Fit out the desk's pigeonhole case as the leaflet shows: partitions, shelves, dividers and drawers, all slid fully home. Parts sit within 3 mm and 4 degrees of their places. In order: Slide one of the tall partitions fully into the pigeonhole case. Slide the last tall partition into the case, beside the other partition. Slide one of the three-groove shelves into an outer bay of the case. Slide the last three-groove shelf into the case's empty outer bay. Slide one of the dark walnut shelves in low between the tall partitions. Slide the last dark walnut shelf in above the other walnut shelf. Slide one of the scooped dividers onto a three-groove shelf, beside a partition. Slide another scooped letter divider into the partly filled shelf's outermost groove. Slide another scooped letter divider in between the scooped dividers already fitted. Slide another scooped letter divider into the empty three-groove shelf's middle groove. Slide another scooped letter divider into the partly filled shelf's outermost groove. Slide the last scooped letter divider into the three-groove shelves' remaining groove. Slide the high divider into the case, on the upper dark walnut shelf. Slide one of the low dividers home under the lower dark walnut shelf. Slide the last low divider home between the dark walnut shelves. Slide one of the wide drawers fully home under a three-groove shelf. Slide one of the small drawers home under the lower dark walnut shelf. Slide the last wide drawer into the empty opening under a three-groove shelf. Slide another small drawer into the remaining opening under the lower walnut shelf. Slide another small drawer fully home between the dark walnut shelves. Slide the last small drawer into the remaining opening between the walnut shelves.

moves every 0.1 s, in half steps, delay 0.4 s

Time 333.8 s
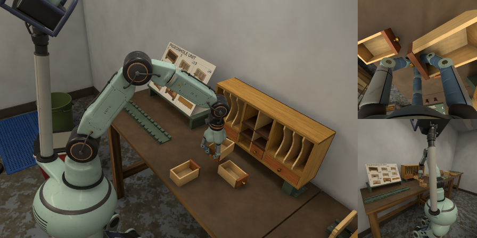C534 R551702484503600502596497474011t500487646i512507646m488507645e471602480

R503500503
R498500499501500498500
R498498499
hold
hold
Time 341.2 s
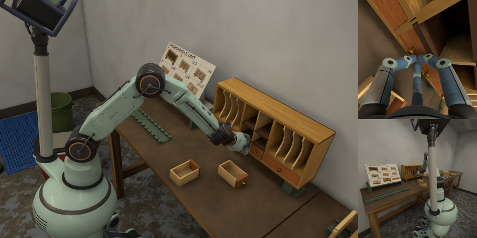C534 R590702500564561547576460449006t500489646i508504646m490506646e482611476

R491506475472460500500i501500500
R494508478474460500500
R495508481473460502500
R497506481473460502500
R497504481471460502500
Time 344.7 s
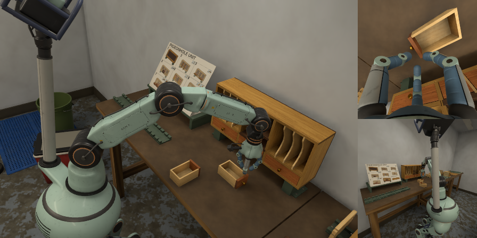C534 R584705466500600500541500591027t500478646i519511647m482511646e499624467

R496544494
R496552494
R493550495
R495542496
R498534499
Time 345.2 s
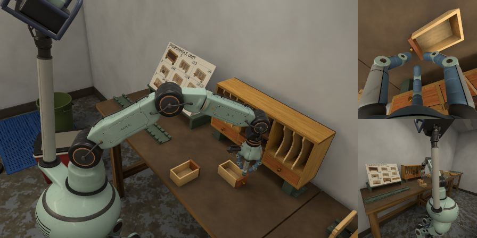C534 R584708465500600500541500591027t500478646i519511647m482511646e499624467

R500532500
R500528500
R500516500
hold
hold
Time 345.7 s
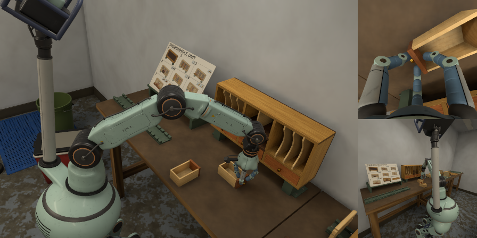C534 R583720464500600500541500591027t500478646i519511647m482511646e501627467

hold
Rt500504500i496497500m504498500
hold
Rt500504500i496497500m504498500
Rt500504500i495498500m504497500
Rt500504500i495498500m504497500
Rt500499501i499500500m505497500
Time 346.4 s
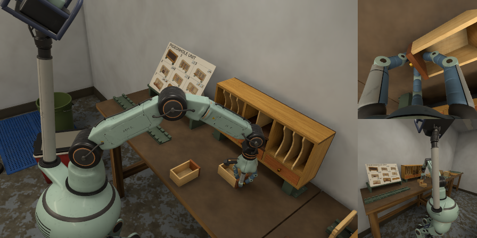C534 R583723464500600500541500591026t500479646i518510647m482510646e502628467

Rt500505497i492495495m509495495
Rt500512493i483490489m517491489
Rt500518490i477487484m522488484
hold
R500494500
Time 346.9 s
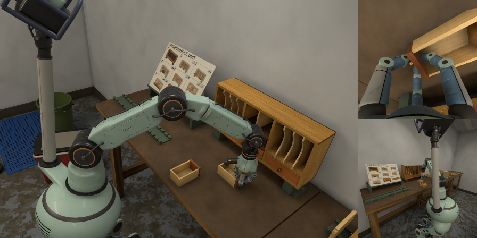C534 R583723464500600500541500591016t500483647i514508647m486508648e502628467

R500486500t500515492
R500468500
R500444500
R498424499501504498500
R494416500500516500500
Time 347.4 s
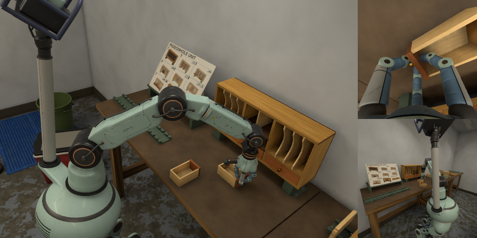C534 R583722464500600500541500591011t500486645i512506646m488506645e502628467

R487426501499530502500
R484454502500540500500
R480476501502546501500
R480482501502548501500
R481480499502548501500
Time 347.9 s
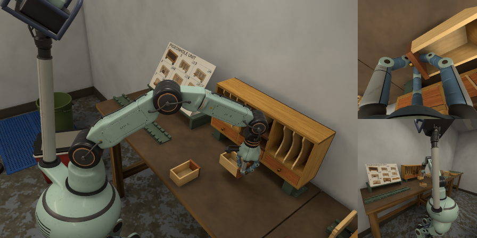C534 R582704464501600500549500587011t500486645i512506646m489506645e497622466

R478480500501548503500
R477480499501548503500
R477482499500548500500
R477482498500548500500
R478480500500548500500
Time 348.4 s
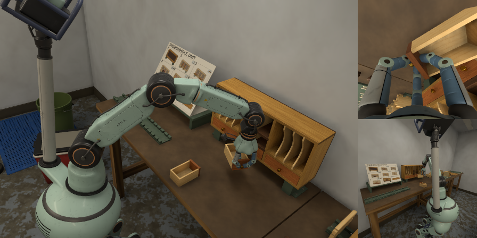C534 R576697464501600501582499558011t500486645i512506646m488506645e492615467

R480480501502548501500
R481480503502548501500
R483480504501548498500
R486480507501548498500
R492482510503546499500
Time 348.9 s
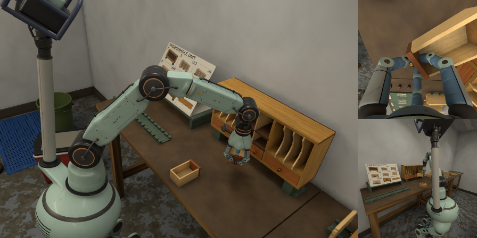C534 R570692464501600500599499515011t500486645i512506646m489506645e485609467

R500484515503544499500
R513488520501532498500
R528494526501514498500
R530498523
R515500510
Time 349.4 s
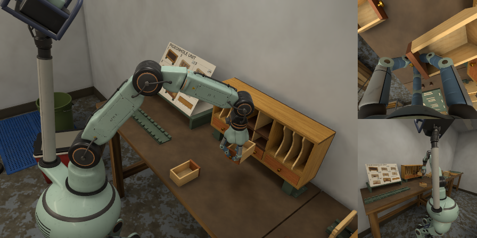C534 R567687466503600501595498470011t500486645i512506646m488506645e480605468

hold
hold
hold
R505500504
R509500506500502500500
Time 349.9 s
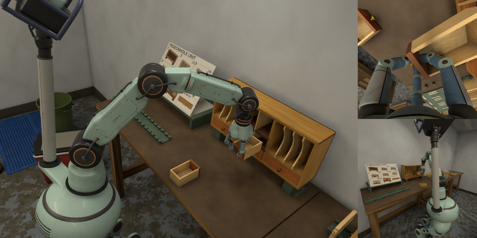C534 R572686471504600501592497460011t500486645i512506646m489506645e484608469

R512498507502502501500
R512498509
R510500508
R508500507
R507498505501502498500
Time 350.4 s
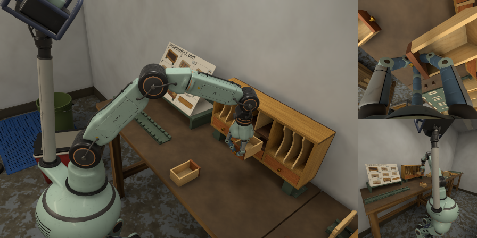C534 R573686472504600501591497459011t500486645i512506646m488506645e484608470

R506500502
R504500501
R502500501502500501500
hold
hold
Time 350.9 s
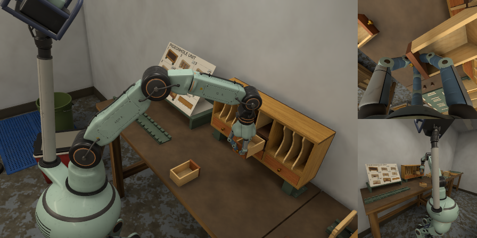C534 R576686474504600502591497458011t500486645i512506646m489506645e487611470

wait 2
R505498504
R512498509
R515500510
R513500510
hold
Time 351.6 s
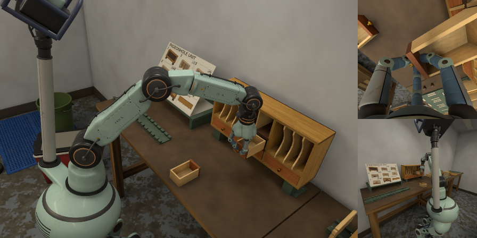C534 R576686474504600503591498458011t500486645i512506646m489506645e487611470

R501500503
hold
hold
R515500510
R530500523
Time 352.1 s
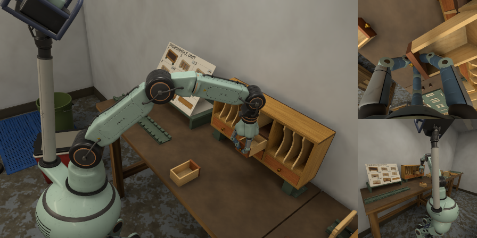C534 R579686476504600503591498458011t500486645i512506646m488506645e490614471

R537500527
R532500523t500511494i484491490m516492490
R519500512t500504498i494497497m506497497
Rt500499500i501500500m499501500
Rt500497500i503501500m497501500
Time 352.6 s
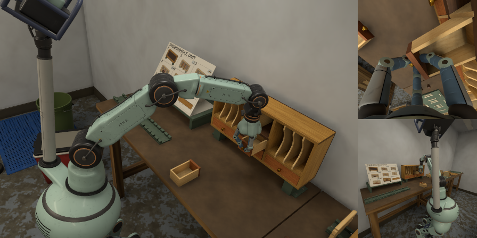C534 R583686479504600503591498458011t500486645i512506646m488506645e493617471

Rt500496500i503502500m497502500
hold
hold
hold
R500496500
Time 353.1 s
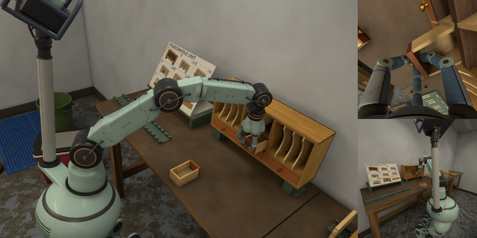C534 R586686481504600503591498458017t500483645i514507646m486507646e497623472

R500472500
R498452499501500498500t500503501i496498500m503499500
R492458499506500490500t500507501
R486478499514500480500t500502501
R478492496522498472500t500504500i497499500m503498500
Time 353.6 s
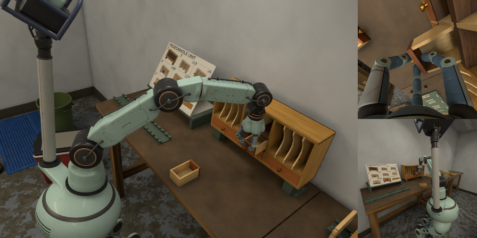C534 R586685481504600503591498458021t500481645i516509646m484508646e497623472

R475502497524498466500t500503499i495498498m504498499
R474506496525500463500t500510495i487493493m512493493
R472508495528500462500t500502499i497498498m503498498
R474508494527500463500t500506497i492495495m508495495
R479508494523500468500t500497502i502501502m498502502
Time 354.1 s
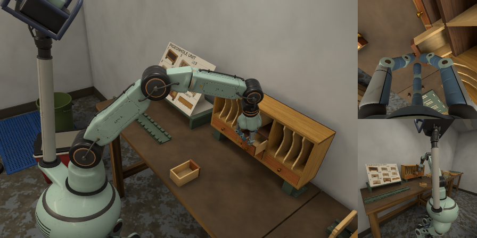C534 R584678481521597515590487459012t500486646i511507646m488507646e486610470

R482508497519500473500t500504498i494497497m506497497
R484506498516500476500t500499501i500501501m500501501
R484506498516500476500t500497501i504502502m496503502
R488510497515500478500t500499501i500500501m499501501
R502528505511498483500t500505498i493496496m506497497
